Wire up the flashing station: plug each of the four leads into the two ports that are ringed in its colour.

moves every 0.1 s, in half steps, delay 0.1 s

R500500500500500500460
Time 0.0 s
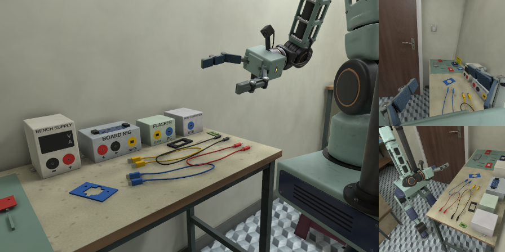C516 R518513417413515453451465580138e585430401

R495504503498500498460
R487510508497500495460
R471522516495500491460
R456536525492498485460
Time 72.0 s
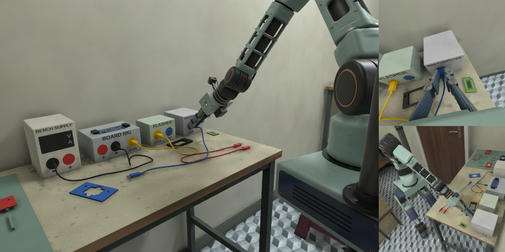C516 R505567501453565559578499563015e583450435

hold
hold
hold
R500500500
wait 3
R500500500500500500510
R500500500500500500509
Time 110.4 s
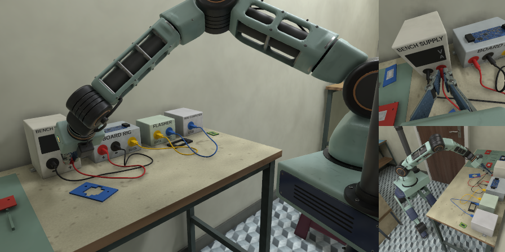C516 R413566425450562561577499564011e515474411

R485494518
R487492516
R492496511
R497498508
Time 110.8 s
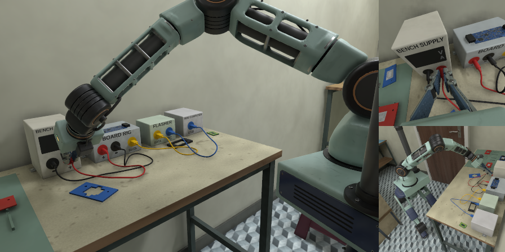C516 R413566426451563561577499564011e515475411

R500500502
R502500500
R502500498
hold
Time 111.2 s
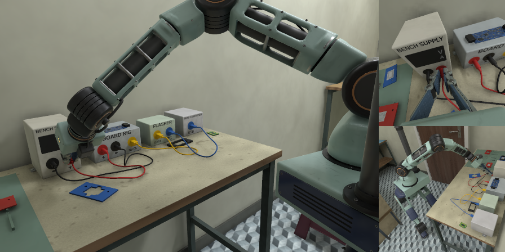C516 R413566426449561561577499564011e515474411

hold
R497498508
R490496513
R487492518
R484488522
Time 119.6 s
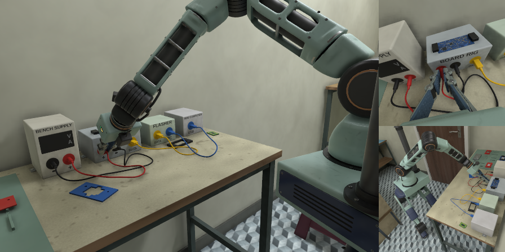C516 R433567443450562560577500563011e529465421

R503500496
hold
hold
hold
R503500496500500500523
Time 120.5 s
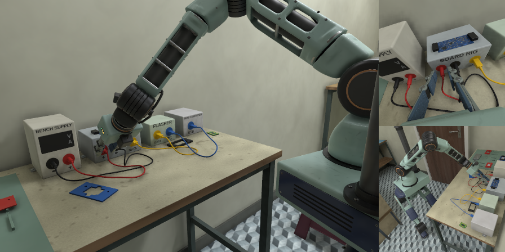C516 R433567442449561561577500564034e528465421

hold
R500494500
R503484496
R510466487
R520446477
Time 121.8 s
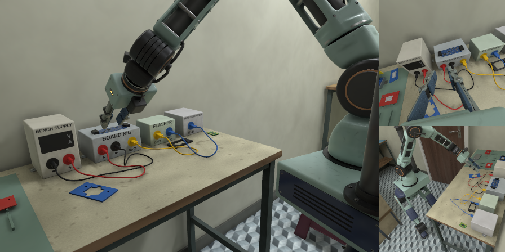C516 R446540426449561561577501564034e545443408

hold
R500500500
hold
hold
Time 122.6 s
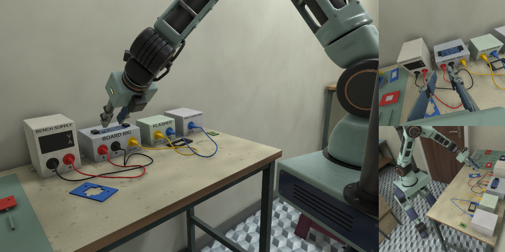C516 R447540426450561561577500563034e546442407

done
